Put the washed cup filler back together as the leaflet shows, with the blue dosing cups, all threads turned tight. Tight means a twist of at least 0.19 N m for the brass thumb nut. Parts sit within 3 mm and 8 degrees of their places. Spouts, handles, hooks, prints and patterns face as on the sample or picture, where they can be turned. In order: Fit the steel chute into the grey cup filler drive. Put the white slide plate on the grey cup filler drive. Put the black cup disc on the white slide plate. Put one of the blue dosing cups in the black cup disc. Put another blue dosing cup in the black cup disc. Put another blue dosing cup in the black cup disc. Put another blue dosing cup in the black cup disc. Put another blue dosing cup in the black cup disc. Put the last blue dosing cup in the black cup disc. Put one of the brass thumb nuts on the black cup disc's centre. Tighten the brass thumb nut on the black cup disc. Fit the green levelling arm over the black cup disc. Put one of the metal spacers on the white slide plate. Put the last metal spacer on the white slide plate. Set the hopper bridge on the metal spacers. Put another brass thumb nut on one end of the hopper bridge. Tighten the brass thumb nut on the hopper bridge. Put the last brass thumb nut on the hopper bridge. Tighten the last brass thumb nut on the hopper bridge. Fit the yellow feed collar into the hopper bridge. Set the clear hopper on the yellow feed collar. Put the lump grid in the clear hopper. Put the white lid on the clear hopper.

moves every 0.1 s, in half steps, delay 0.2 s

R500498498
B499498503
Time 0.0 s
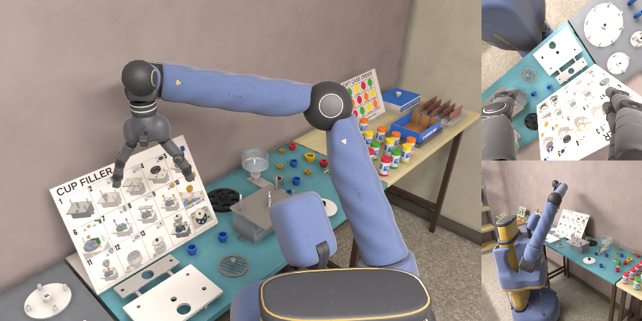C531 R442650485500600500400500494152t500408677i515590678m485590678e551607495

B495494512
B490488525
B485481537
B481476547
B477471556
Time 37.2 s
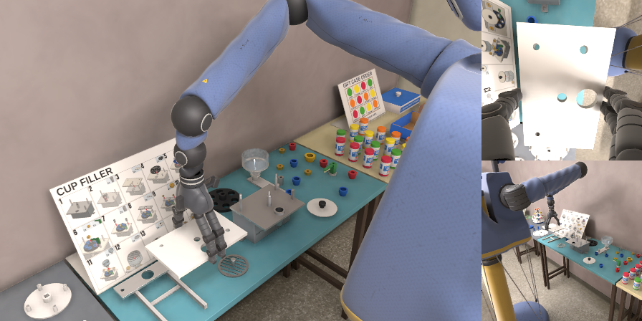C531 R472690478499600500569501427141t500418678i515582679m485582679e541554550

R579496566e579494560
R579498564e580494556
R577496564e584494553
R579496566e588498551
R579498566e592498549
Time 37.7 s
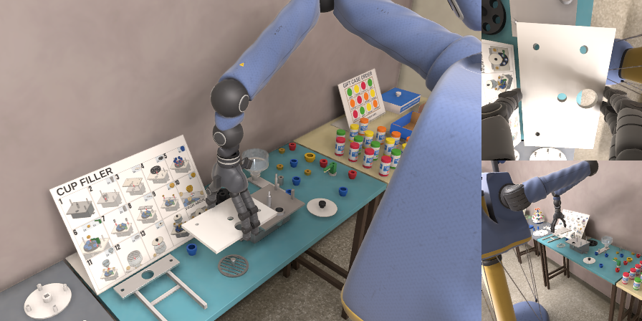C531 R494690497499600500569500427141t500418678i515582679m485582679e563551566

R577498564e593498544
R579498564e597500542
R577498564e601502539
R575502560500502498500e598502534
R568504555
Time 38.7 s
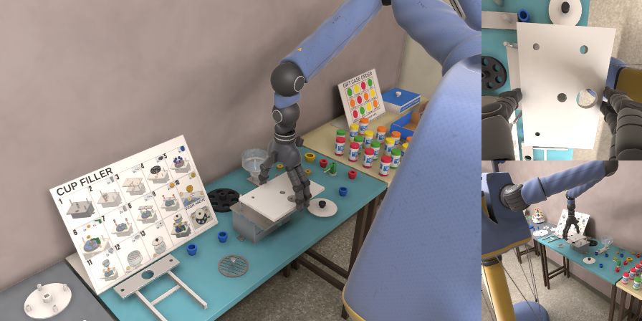C531 R530692528500600499568500427141t500418678i515582679m485582679e606552583

hold
R487496511
R473496527502500500500
R462496536e490498497
R460496537e490496497
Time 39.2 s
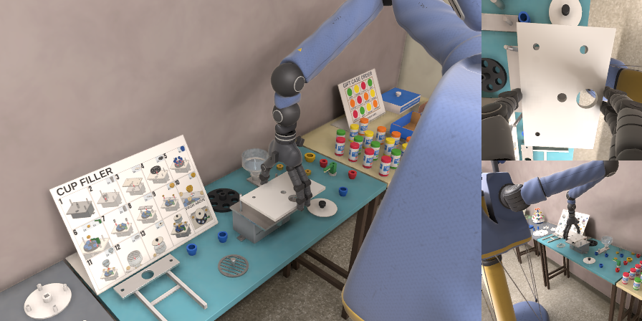C531 R528692530500600500568500427141t500418678i515582679m485582679e605552583

R467500528502500502500t500526504i500479504m500479504
R478506518
R489504509
hold
hold
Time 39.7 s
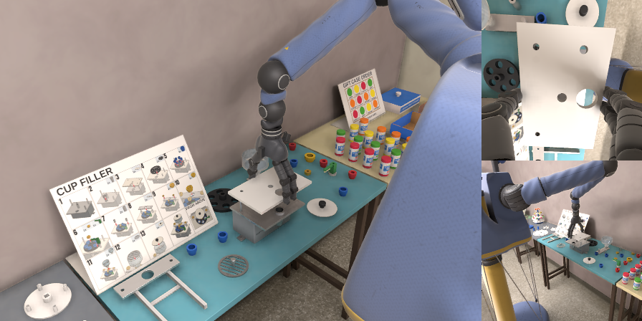C531 R520694538500600501568501427141t500418678i515581679m485582679e602553582

hold
hold
hold
R497496494
hold
R500494496
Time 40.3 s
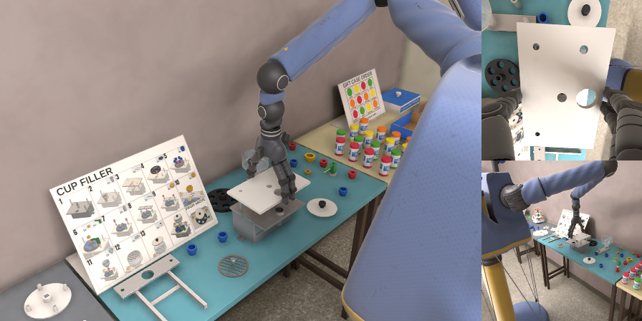C531 R520694538499600501568501427141t500418678i515581679m485582679e601553582

hold
hold
hold
R500500498
R502504500
R502506500
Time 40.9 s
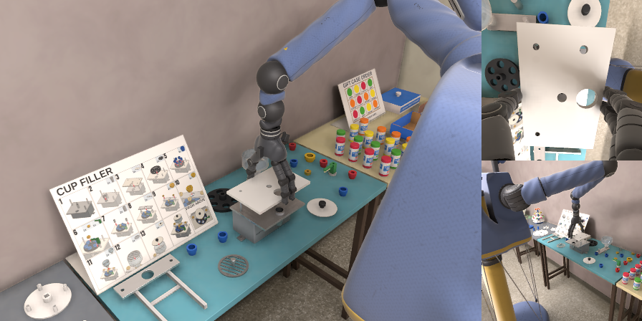C531 R519694538499600501568501427141t500418678i515581679m485582679e601553582

R500506498
R500508498
R500508498
R500506496
R500506496
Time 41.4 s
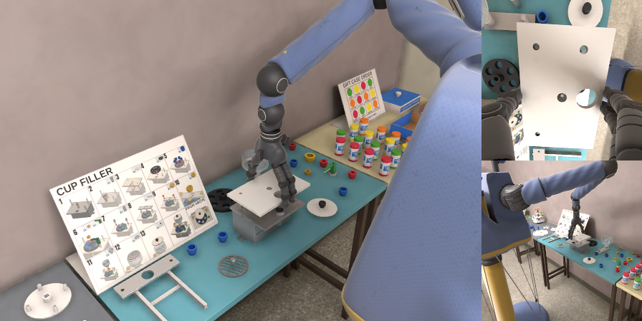C531 R520697539499600501568501427141t500418678i515581679m485582679e601555583

R500506498
R500506498
R500506498
R500508498502500498500
R500508498
